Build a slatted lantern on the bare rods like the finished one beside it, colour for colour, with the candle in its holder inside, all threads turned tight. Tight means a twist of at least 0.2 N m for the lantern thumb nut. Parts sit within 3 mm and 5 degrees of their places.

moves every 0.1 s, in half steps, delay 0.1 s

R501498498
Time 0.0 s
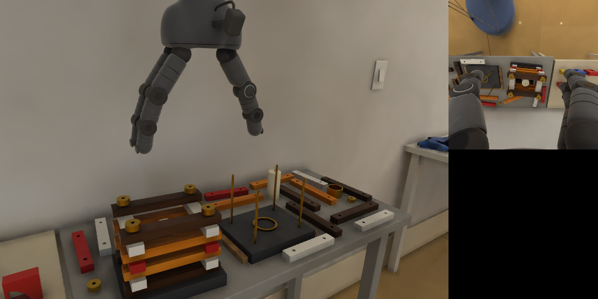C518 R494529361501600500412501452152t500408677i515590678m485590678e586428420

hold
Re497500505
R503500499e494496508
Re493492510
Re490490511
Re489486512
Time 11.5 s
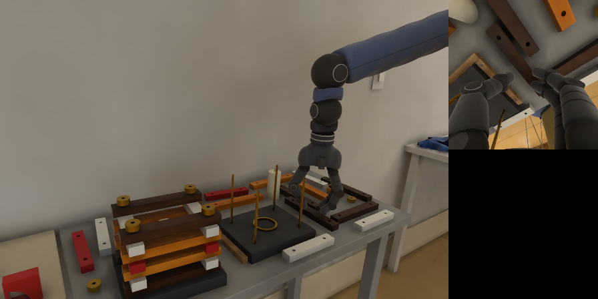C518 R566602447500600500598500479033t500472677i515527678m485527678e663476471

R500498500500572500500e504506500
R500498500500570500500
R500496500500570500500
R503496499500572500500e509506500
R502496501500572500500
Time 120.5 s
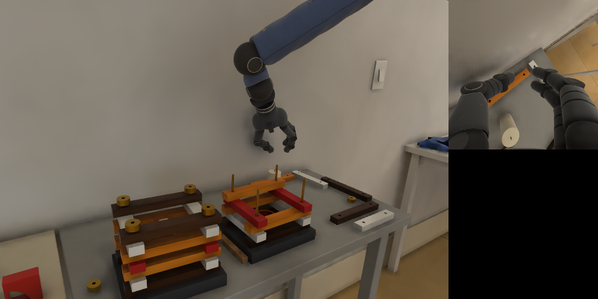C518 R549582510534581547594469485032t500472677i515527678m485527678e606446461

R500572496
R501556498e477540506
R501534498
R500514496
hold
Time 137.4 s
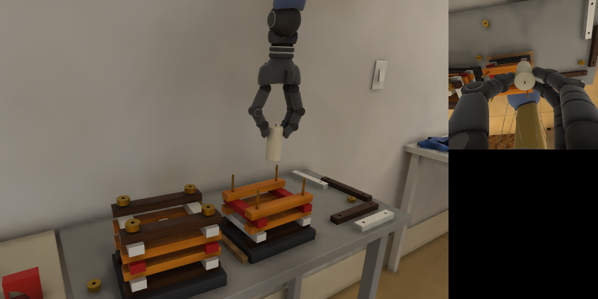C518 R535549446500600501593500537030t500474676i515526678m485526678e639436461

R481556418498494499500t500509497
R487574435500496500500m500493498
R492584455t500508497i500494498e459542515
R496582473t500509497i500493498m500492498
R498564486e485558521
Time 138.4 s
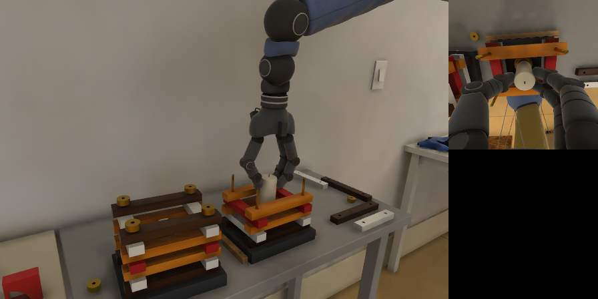C518 R530576426500600500591500542030t500473676i515527678m485526678e621448465

R501504498
R501512498
R501514498
R502512496
R502514496
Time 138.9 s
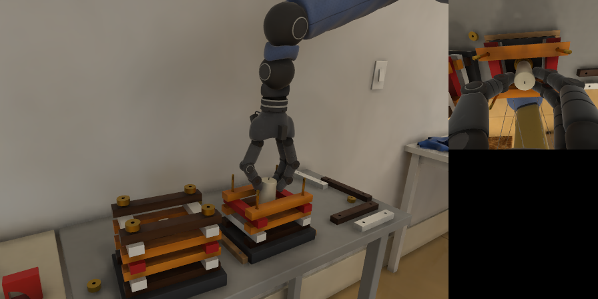C518 R530578426500600500591500542030t500473676i515526678m485526678e621450466

R501518498t500509497m500492497
R499522497
R499522497
R501512498
Rt500510497m500491498
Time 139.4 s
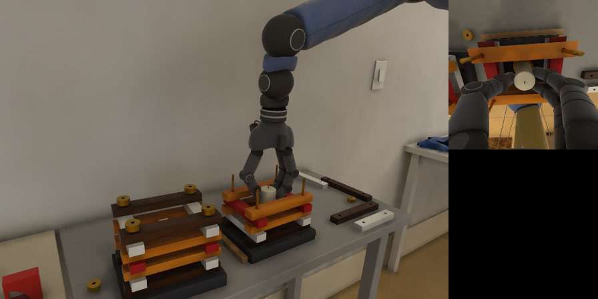C518 R530584426500600500591500542030t500473676i515526678m485526678e619454467

Ri500492498
hold
Rt500508498i500494499m500493498
Rt500503499i500498499m500498499
Rt500499500i500501500m500501500
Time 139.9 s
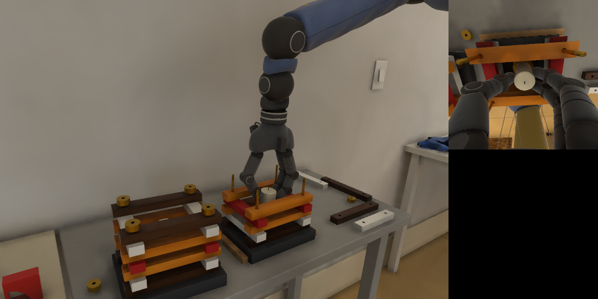C518 R530585426500600500591500542030t500473676i515526678m485526678e619454467

Rt500498500i500502500m500502500
Rt500497500i500503500m500503500
Rt500496500i500504500m500504500
hold
Rt500497500m500503500
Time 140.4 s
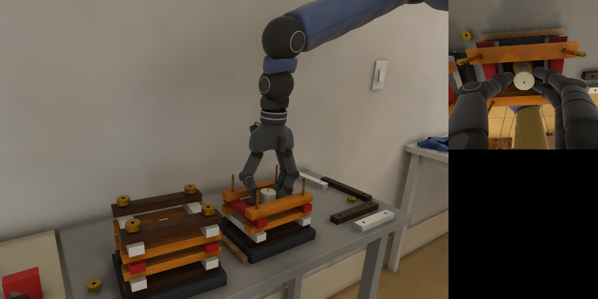C518 R530584426500600500591500542039t500469676i515530678m485530678e619454467

hold
Ri500501500
R500496496t500499500
R500482496
R501464498500502500500e513482496
R509440500500504500500e526470493
R521424499500510500500t500504500i500496500m500496500e544464493
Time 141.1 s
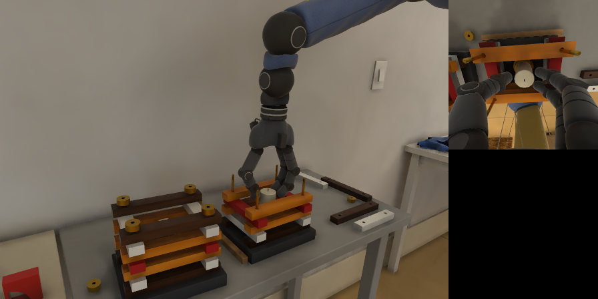C518 R530581426500600500591500541043t500466676i515532678m485532678e620452466

R542422506500522500500t500505500i500495500m500495500e567470496
R565436513498532499500e586486499
R586466517498542499500t500506499i500495499m500495499e601506505
R594498519501550498500t500501500i500499500m500499500
R594526519501550498500
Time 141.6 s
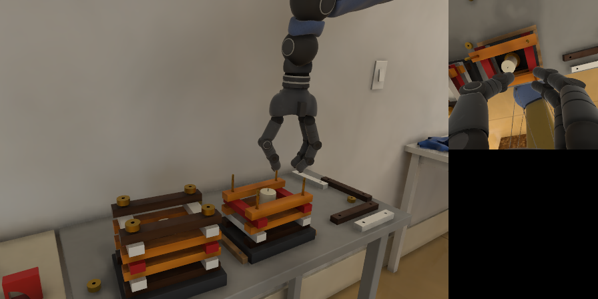C518 R547565429499600500599501514031t500473676i515527678m485527678e646447466

R589544519499546497500
R587552518498544499500e589556503
R586552517500544500500e593552498
R587552515501544498500
R586552517501544498500
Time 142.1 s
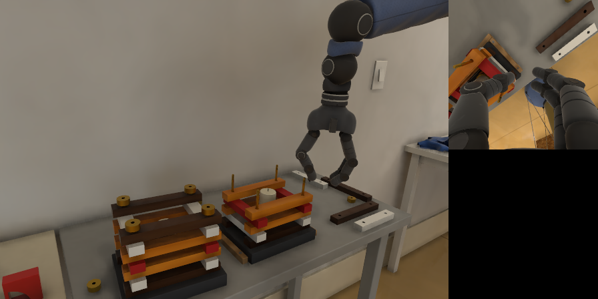C518 R571578435499600500596501470032t500472676i515527678m485527678e671461466

R586554517501544498500
R587552518501544498500
R586552517500544500500
R586552517500544500500
R582548515501542498500e593556464
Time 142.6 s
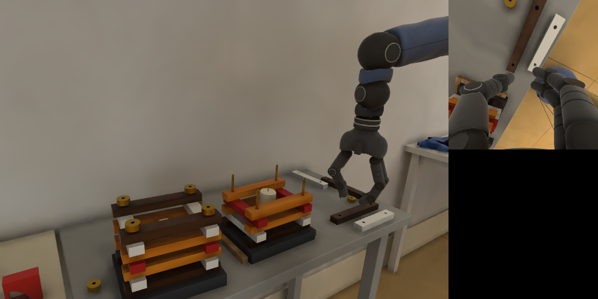C518 R592592439499600499578500437032t500472676i515527678m485527678e692476462

R574542513503538499500
R554530510503528499500
R536520505501518498500e545540478
R516508504501510498500
hold
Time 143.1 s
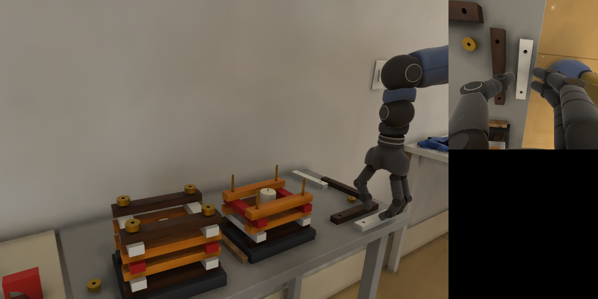C518 R609602443499600500555500417032t500472676i515527678m485527678e711489454

R499496497
hold
R499498497
R493508496
R489520494500502500500t500504500i500496500m500496500
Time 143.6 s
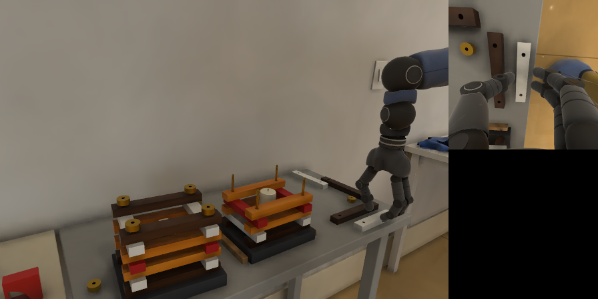C518 R610603443500600500554500416032t500472676i515527678m485527678e712490453

R491524495i500495500m500495500
R496522495t500504500m500495500
R500512496t500504500i500495500m500495500
Rt500501500i500496500m500496500
R501496498t500510497i500493498m500492498
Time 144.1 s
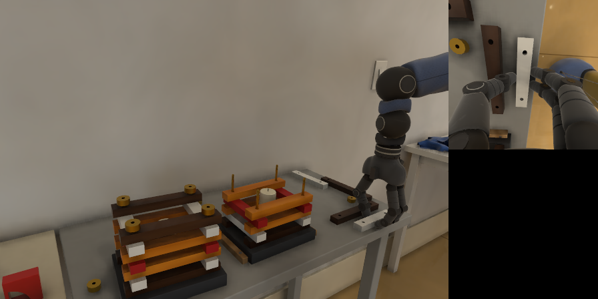C518 R608609443501600500553500415024t500476676i515522678m485522678e708490456

Rt500521491i500485494m500485494
Rt500526488i500482492m500481492
Rt500523490i500483493m500483493
R497488496t500522491m500482493
R495472497500502500500i500483494
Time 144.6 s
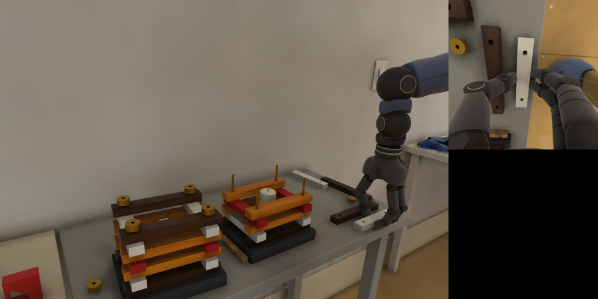C518 R608609443500600500553500415020t500478676i515520677m485520678e708490455

R482454495500514500500
R463436494500530500500
R438428493500546500500
R421430491500560500500
R412434488500566500500
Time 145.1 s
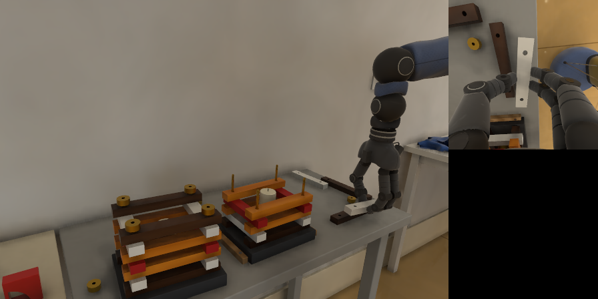C518 R600596442500600500534500406020t500478676i515521678m485520678e702484459

R410436487500568500500e410446530
R412436488500568500500e411442524
R412434488499570502500e413444516
R412434488499570502500e415426508
R413434489500570500500t500521492m500483494e413424502
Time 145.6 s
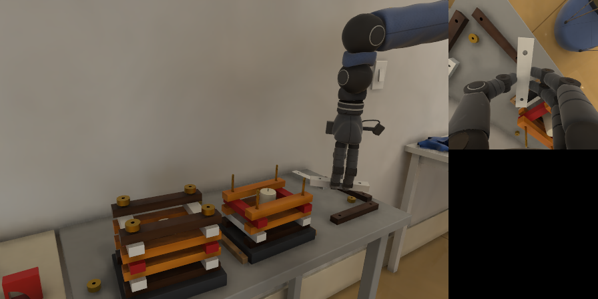C518 R576579440500600501471501404020t500478676i515521678m485520678e676468466

R413438489500568500500e420442502
R416448488499564502500e421446495
R430462491499554502500i500484494e433444490
R450480492500540500500t500520492e454464494
R471492494502524501500
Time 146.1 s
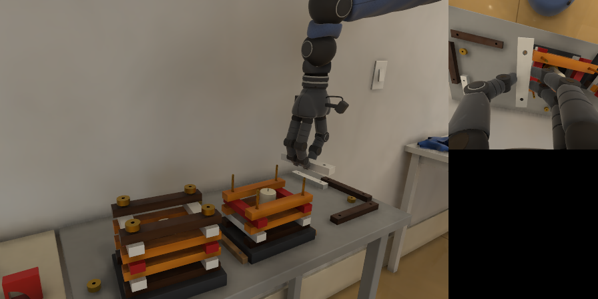C518 R554565438501600500422501438020t500478676i515521678m485520678e652449466

R490496497
R499496497499502502500
hold
hold
R488500492t500519492i500485494m500484494
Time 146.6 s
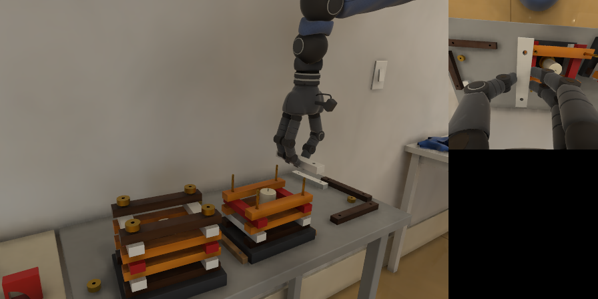C518 R550564438501600500415501447020t500478676i515521678m485520678e649447465

R477504484
R473510482
R477512484
R488512489
R497512494
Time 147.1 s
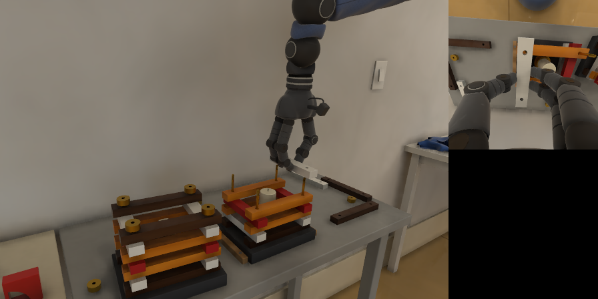C518 R545567435501600500415501447020t500478676i515521678m485520678e642448466

R502518496
R501524498
R501534498498500504500e503522506
R501540498t500515495i500488496m500488496
R503534499498500504500t500505499i500496499m500496499
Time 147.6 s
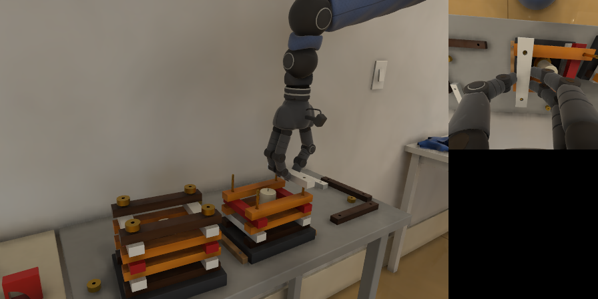C518 R544573434500600500415500447020t500478676i515521678m485520678e640451467

R502524496498500504500t500499500i500501500m500501500
R502510496t500498500i500502500m500502500
Rt500497500i500503500m500503500
R499498497t500497500i500503500m500503500
Ri500503500m500503500
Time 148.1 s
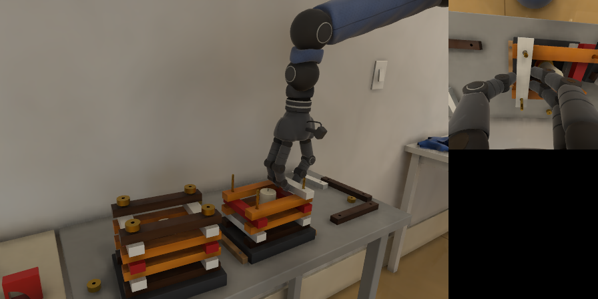C518 R545579435498600499415498447026t500475677i515523678m485523678e641455468

Rm500503500
Rt500499500i500502500
R501488498t500499500
R501474498t500499500
R503454504
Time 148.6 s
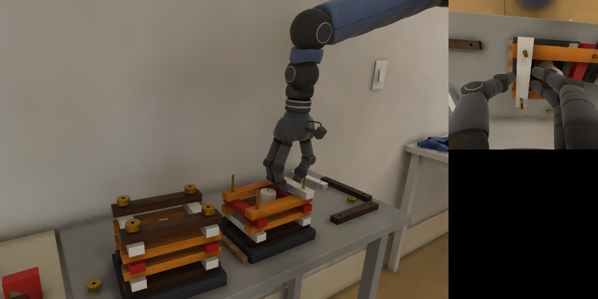C518 R545578435498600498415498447031t500472677i515526678m485526678e642454468

R508432515e534474491
R517434536e548480491
R531456563500498500500e560494493
R537488580501498498500
R539516585501498498500
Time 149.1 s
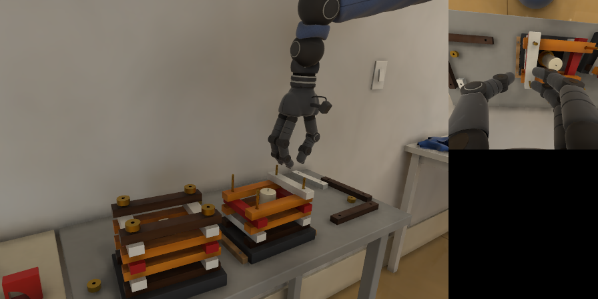C518 R549566443497600498416497446032t500472677i515527678m485527678e652450466

R537536585
R538544583503498499500e538534504
R537544580e530528502
R537544580503498499500e528532503
R537546580503496499500e525534504
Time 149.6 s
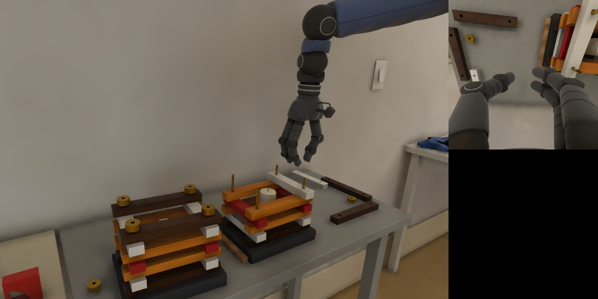C518 R559575467498600498417498445032t500472677i515527678m485527678e664458467

R537548580e521532504
R539546581503498499500e514526503
R537546580504498500500
R537546580504498500500e515544506
R537544580503498499500e510550507
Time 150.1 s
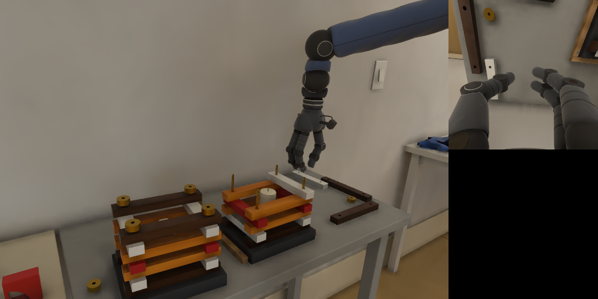C518 R569588489499600498418498442032t500472677i515527678m485527678e669465467

R537544577503498499500
R532540573503498499500
R528532559e502536505
R520522540e504538505
R511512522
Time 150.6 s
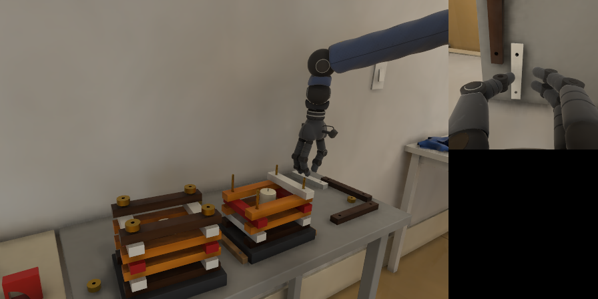C518 R578600510500600499419499441032t500472677i515527678m485527678e671475469

R503500508
R499496497503498499500
hold
hold
R497510496
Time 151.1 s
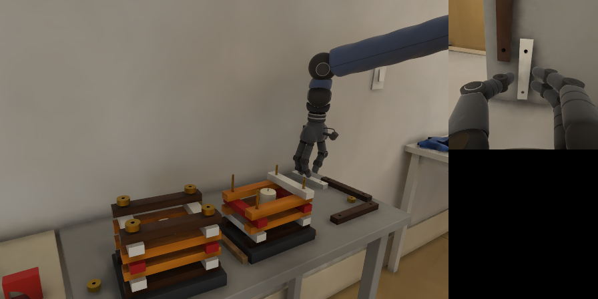C518 R580602513500600500420500440032t500472677i515527678m485527678e672478469

R497524496t500504500i500496500m500495500
R497528496t500505500i500495500m500494500
R499522497t500505500
R500510496t500505500i500495500m500495500
R502500496t500504499i500497499m500496499
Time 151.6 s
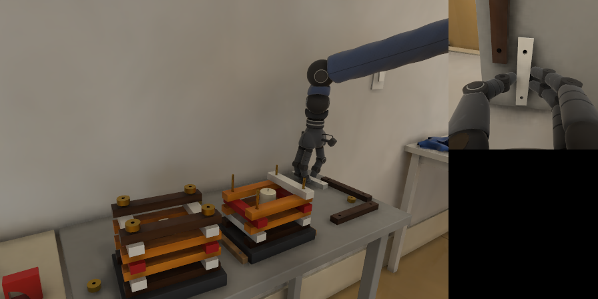C518 R579608513500600500420500440024t500476677i515523678m485522679e670480470

Rt500514495i500490497m500489496
Rt500522490i500484493m500482492
Rt500520491i500485494m500484493
R499496497t500520492i500485495m500483494
Ri500485495
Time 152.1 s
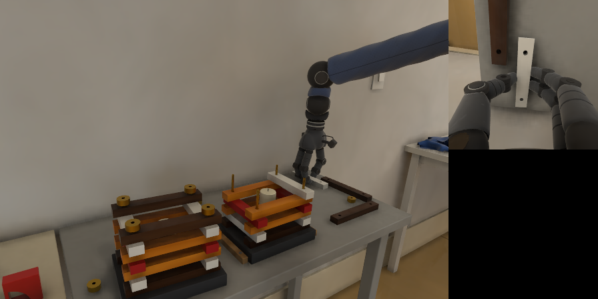C518 R580609513500600500420500440020t500478676i515521677m485521678e670480470

R498496499t500520492i500484495
R498496499m500482494
hold
hold
R498480495t500519493i500485495m500484494
R494462486
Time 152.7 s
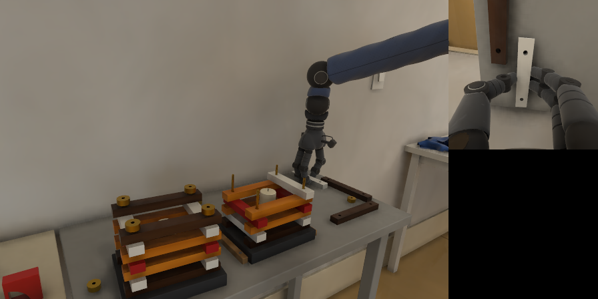C518 R579609513500600500420500440020t500478676i515521678m485521678e670480470

R480446465500502500500
R468440445t500518493i500486495m500485494e494478499
R455438430500502500500t500517493e482470500
R451440421
R448442417i500487495m500486495
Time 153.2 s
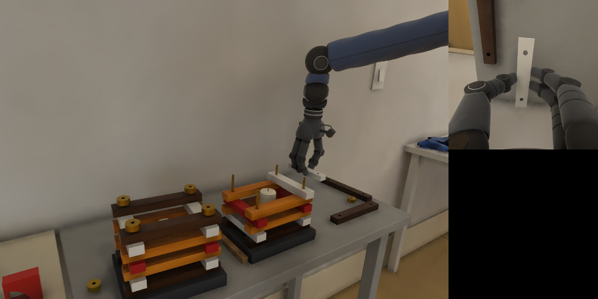C518 R573596502500600500419500441020t500478676i515521678m485521678e670475469

R450444418498502499500
R449444415e465474502
R449442415e463470501
R449442415498502499500e457466500
R448442417e451444495
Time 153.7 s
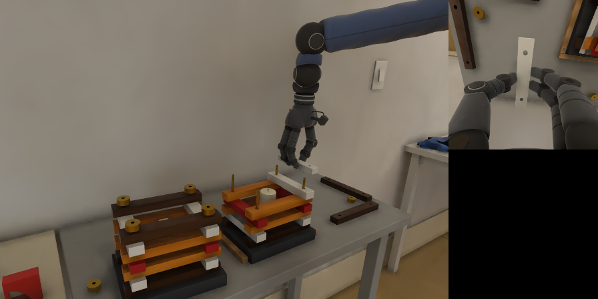C518 R559581481500600501418500442020t500478676i515521678m485521678e663467469

R448442417e447444493
R449444415500502500500e449458494
R448454413e448468496
R447464412498502499500e440466494
R443478410e428454487
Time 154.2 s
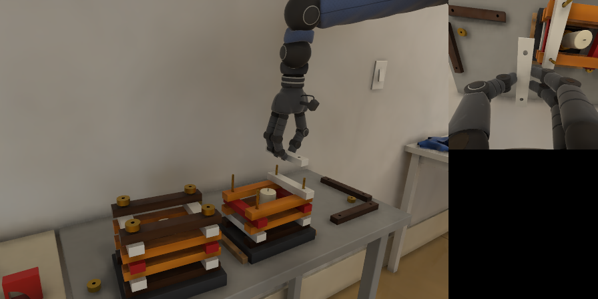C518 R543566456500600502417501444020t500478676i515521678m485521678e644452467

R441490404498502499500e420458486
R439496404e420476490
R441498404497502501500e421488491
R446498409e425492488
R451498416e429496488
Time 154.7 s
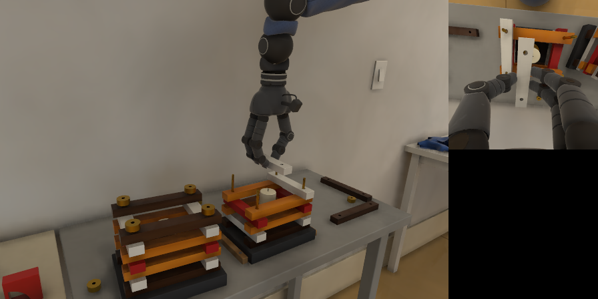C518 R529565434501600501416502445020t500478676i515521678m485521678e625444464

R463496436499502502500e446500490
R475496458
R489498478
hold
hold
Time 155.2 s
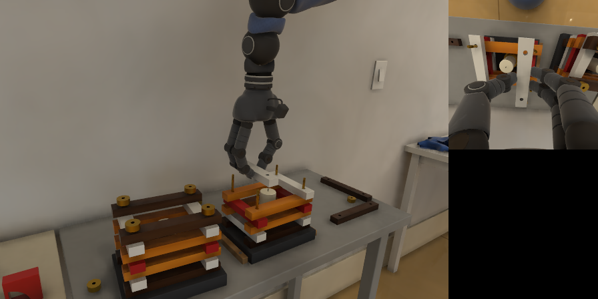C518 R520565419501600501416501446020t500478676i515521678m485521678e612442461

hold
R489500490
R479504485
R475508483500498500500
R481510485
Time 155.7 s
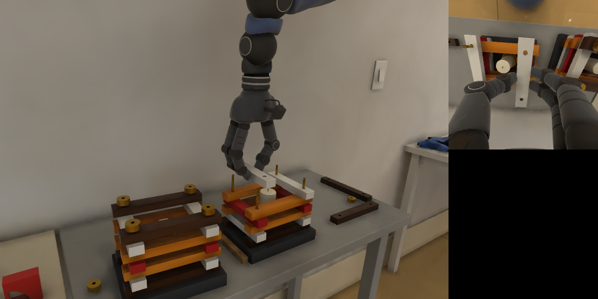C518 R517566418501600500416501446020t500478676i515521678m485521678e608443461

R489510490
R498512495
R501518498
R499526497e492516503
R499534497499500502500e498522508
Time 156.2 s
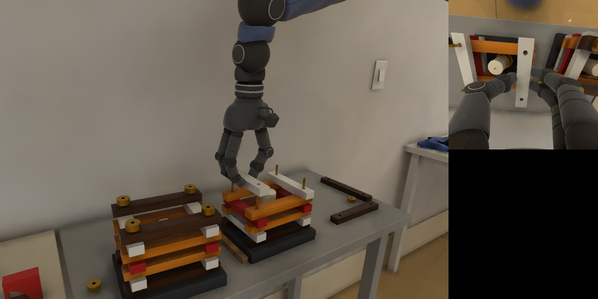C518 R515570416500600500416501446020t500478676i515521678m485521678e605445461

R501538498498500504500t500513495i500490496m500489496e509528514
R503534499497500505500t500504499i500496499m500496499
R504526497t500499500i500501500m500501500
R501510498t500498500i500502500m500502500
Rt500497500i500503500m500503500
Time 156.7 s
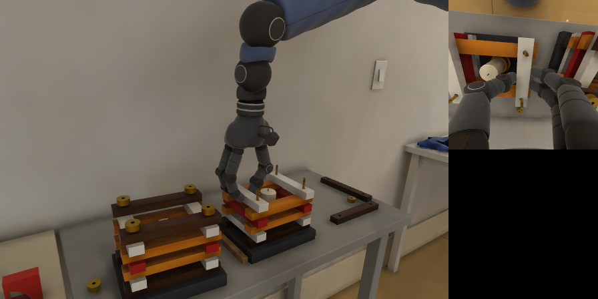C518 R515579416498600499416498446022t500477677i515522678m485521678e605451463

Rt500496500i500504500m500504500
hold
Rm500503500
hold
R502498496
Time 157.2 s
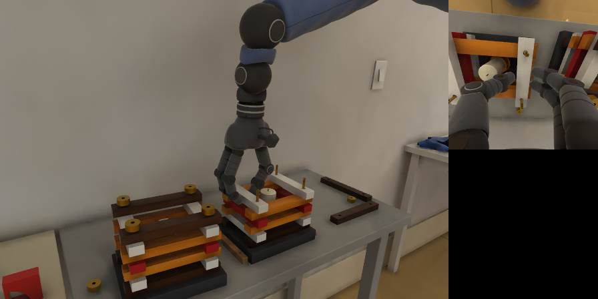C518 R515579417498600499416497446032t500472677i515526678m485526678e605451463

hold
hold
hold
R501482498
R505462498500498500500
R521440507500488500500
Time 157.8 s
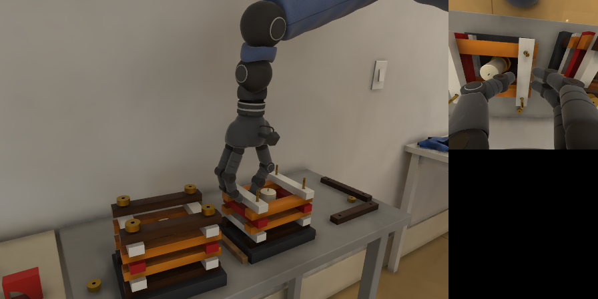C518 R516576417498600498416497445032t500472677i515526678m485527678e607450463

R543428518502476501500e565462500
R570444530503464499500e588472507
R591470538501454498500e602494512
R600490542499448497500e611506512
R601494545501446498500e613510509
